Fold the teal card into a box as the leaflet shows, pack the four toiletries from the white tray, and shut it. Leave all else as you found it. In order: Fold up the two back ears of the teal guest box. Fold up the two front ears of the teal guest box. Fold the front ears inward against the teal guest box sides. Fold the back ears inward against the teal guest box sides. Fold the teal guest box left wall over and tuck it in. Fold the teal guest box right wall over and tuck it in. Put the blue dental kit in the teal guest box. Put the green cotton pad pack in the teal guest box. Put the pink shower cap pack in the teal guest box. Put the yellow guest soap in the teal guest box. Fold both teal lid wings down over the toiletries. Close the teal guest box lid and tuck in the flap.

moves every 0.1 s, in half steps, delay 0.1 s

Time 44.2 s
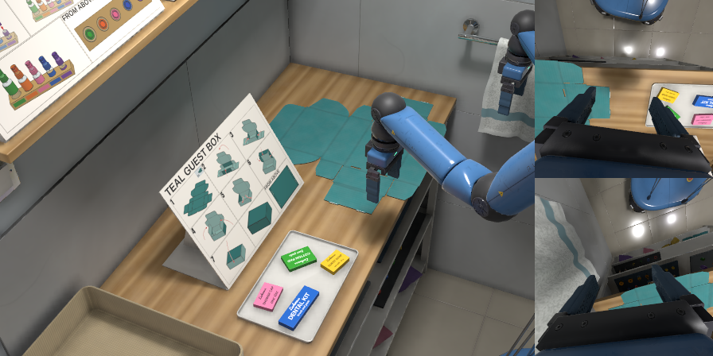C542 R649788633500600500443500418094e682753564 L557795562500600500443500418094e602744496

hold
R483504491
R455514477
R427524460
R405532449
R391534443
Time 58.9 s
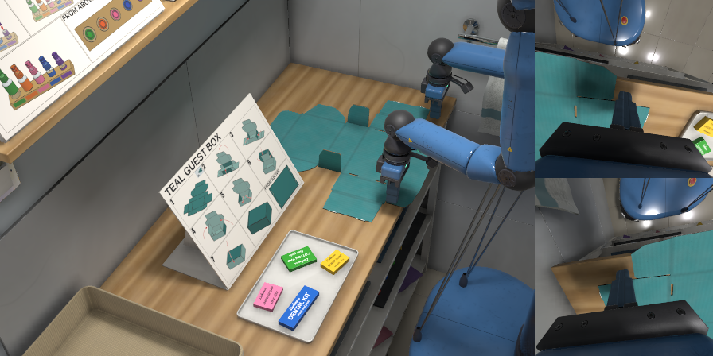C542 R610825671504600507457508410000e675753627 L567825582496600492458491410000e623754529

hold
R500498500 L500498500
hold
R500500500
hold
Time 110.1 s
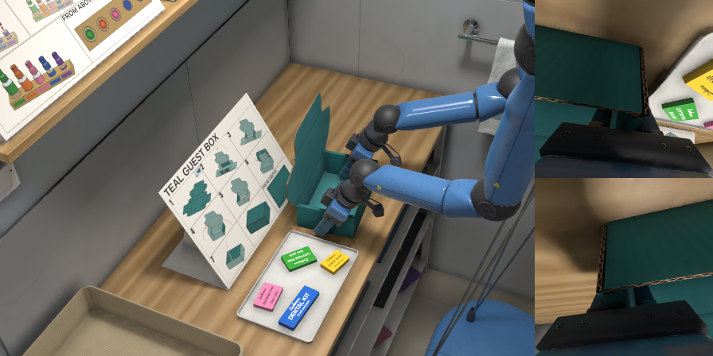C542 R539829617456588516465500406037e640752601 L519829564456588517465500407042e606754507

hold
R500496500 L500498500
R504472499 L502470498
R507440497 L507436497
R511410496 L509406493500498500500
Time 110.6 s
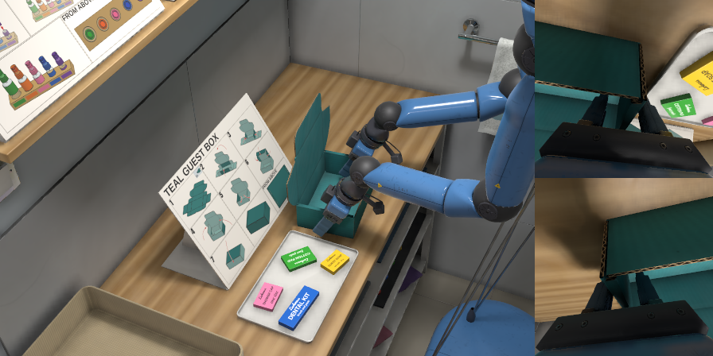C542 R539825617456588516465500406040e642753600 L520824564456588517465500406052e607754507

R520396499 L507398481502492498500
R548418518502500502500 L491436442506466489500
R579452539 L473488403508440477500
R598474550 L461516383509426471500
R599482554502500502500 L460524376509422469500
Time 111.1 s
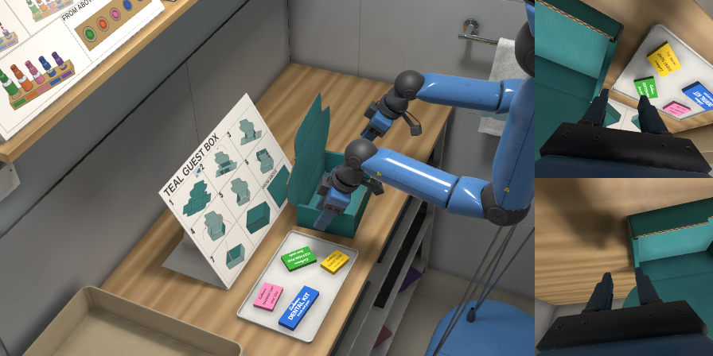C542 R553805622455588517465500406040e656755599 L517809549462592508495507400052e609755504

R586488546 L461524375509420471500
R564492532 L461524373509420471500
R534496517 L461524373509420469500
L462524381509422471500
R500500502 L469520402506436475500
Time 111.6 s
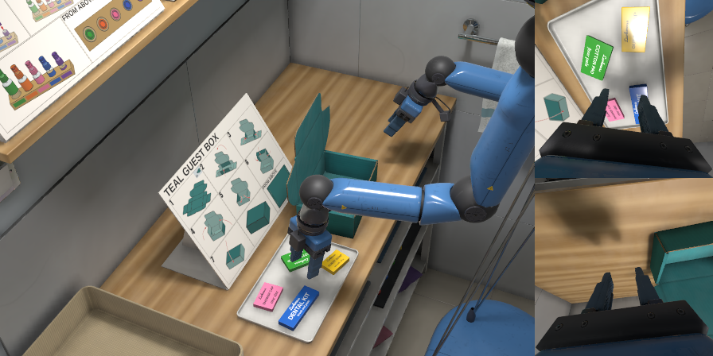C542 R570802630454587517465500406040e673754595 L506816515489599499566506425052e594753505

L477514426505452481500
L488506460502472490500
hold
hold
L502498500
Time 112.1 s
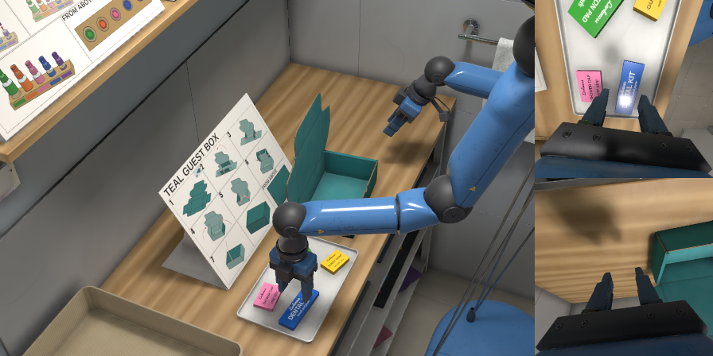C542 R570802630454587517465500406040e673754595 L502818502501600500585499448052e581749502

hold
hold
hold
R502500500 L500500498
hold
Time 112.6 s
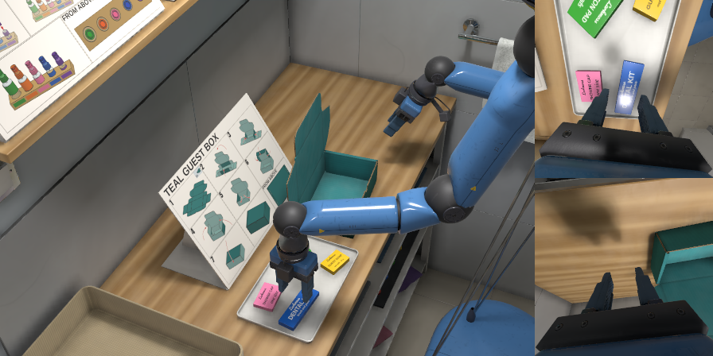C542 R570802630454587517465500406040e673754595 L502818502501600500585499448052e581749502

hold
hold
hold
L505528493
L510554487502500500500
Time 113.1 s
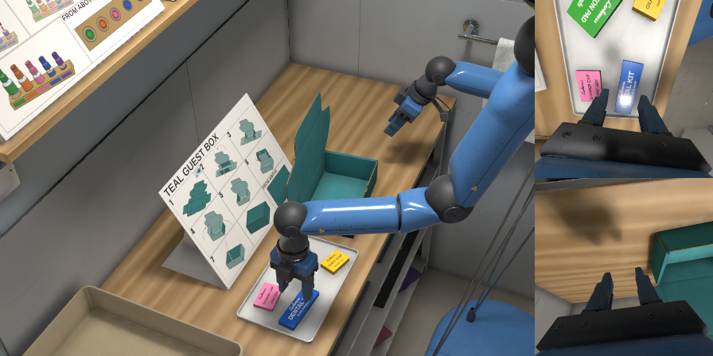C542 R570802630454587517465500406040e673754595 L502819502500600500585500448052e581749502

R500500500 L509558491
L505548497
L502528500
hold
hold
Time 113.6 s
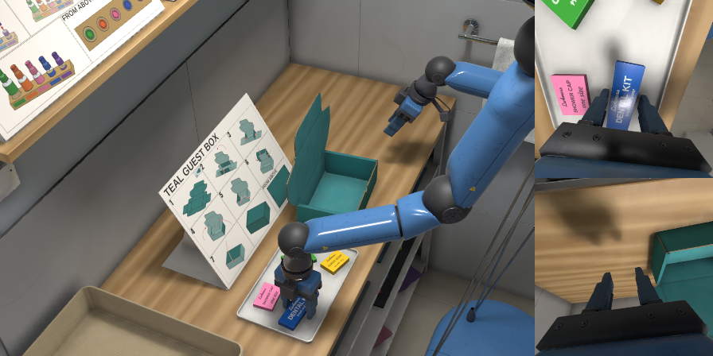C542 R570802630454587517465500406040e673754595 L504831500500600501585500448052e580749501

hold
hold
hold
L500498500
hold
hold
hold
L500500500500500500479
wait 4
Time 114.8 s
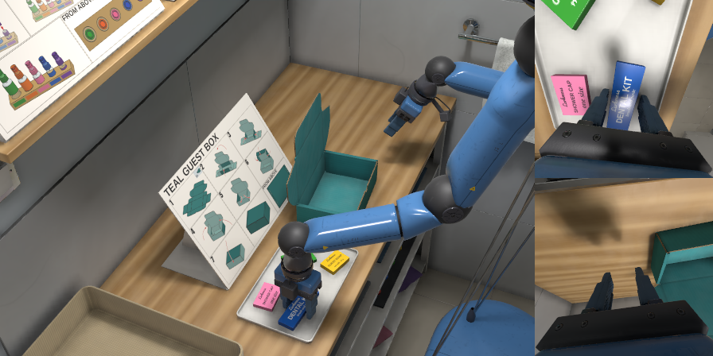C542 R570802630454587517465500406040e673754595 L504831500500600500585500448052e580749501

hold
L502484502
L503460505500504500500
L511444522500522502490
L523444550500550500500
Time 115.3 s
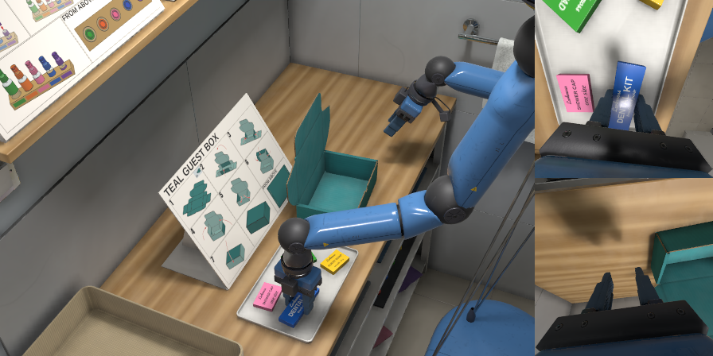C542 R570802630454587517465500406040e673754595 L504827501500600500585500447038e582749502

L530446569500568500500
L530448578500574500500
L530452578500574498500
L531458576500574498500
L531466576500576500500
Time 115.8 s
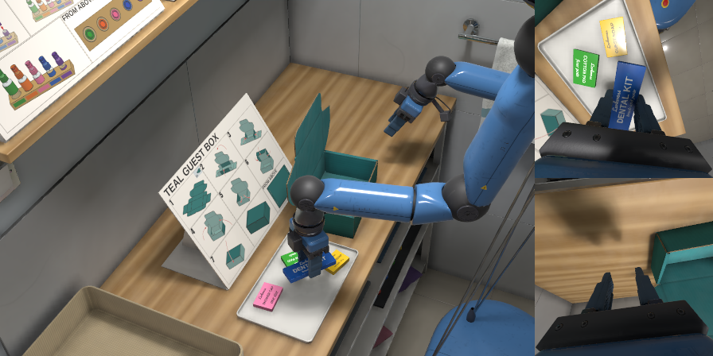C542 R570802630454587517465500406040e673754595 L511813516499600500547500412038e591752506

L531476576500576500500
L533484576500574498500
L531492576500572498500
L531498576502574500500
L529500573502574500500
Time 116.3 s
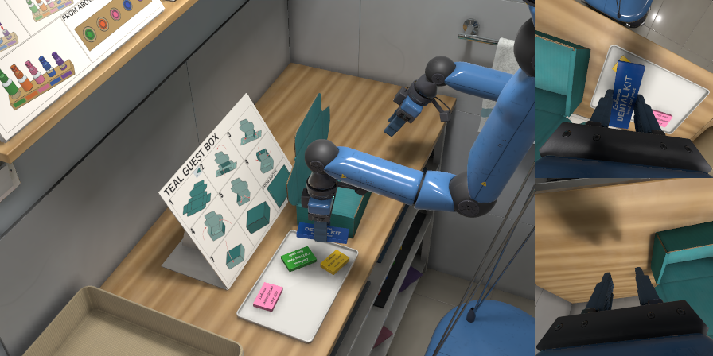C542 R570802630454587517465500406040e673754595 L520806539500600500471500404038e594752509

L531500574500572500500
L531498576500572500500
L531500574500574498500
L531500574500574498500
L529498575502572500500
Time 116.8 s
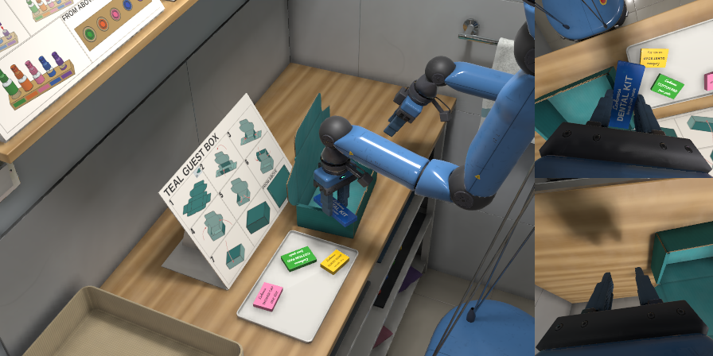C542 R570802630454587517465500406040e673754595 L529806559500600500416500446038e595752514

L529498575502572500500
L531498576500574500500
L531498574500574500500
L527504563502562500500
L519510545502544500500
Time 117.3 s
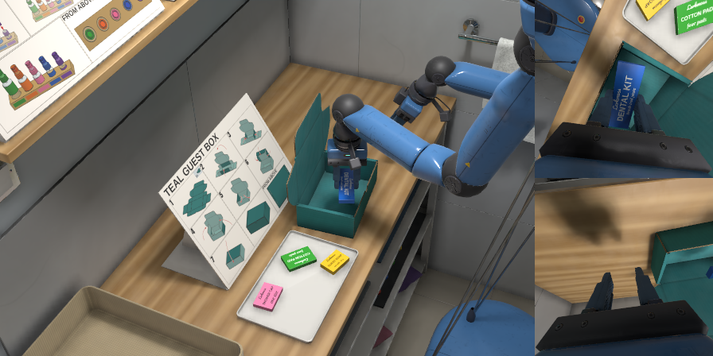C542 R570802630454587517465500406040e673754595 L537806580500600499401500513038e593750523

L512510526500526498500
hold
L500500502502502500500
hold
hold
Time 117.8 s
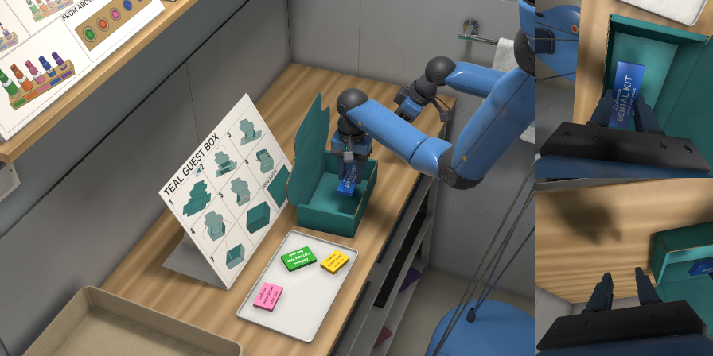C542 R570802630454587517465500406040e673754595 L540808587500600500406500535038e592749526

L500526498
L500554498498500500500
L498568500
L498570502
L498558500
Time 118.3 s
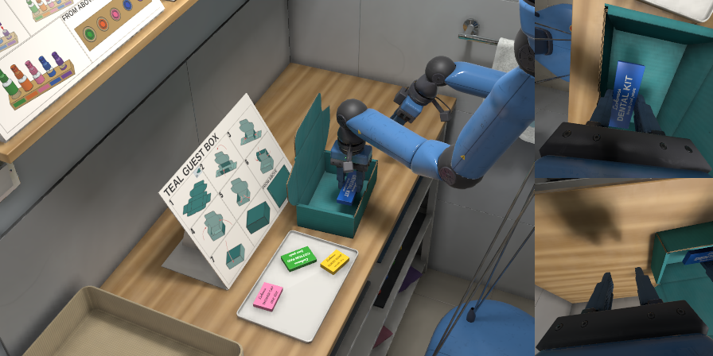C542 R570802630454587517465500406040e673754595 L540818586500600500406501535038e592749527

L500544500
L500534500
L500528500
L500516500
hold
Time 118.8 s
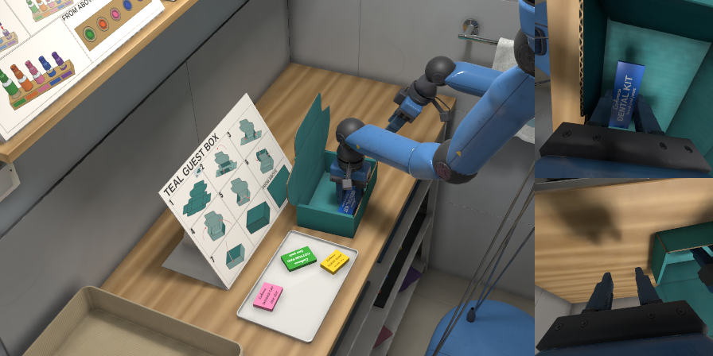C542 R570802630454587517465500406040e673754595 L539830587500600500406500535038e589747529

hold
hold
L498500502
hold
hold
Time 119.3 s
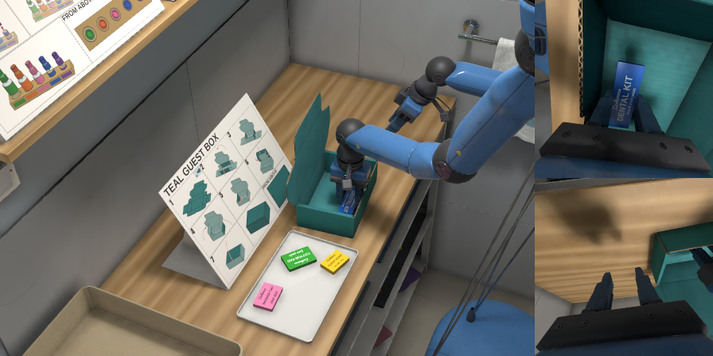C542 R570802630454587517465500406040e673754595 L539830587500600500406500535038e589747529

hold
hold
L500502500500500500511
hold
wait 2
L500500500
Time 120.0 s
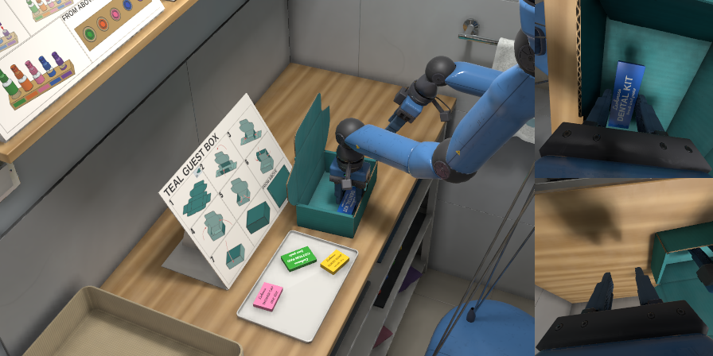C542 R570802630454587517465500406040e673754595 L539830587500600500406500535044e589747529

hold
L502492498
L502470498
L502440498
L502408498
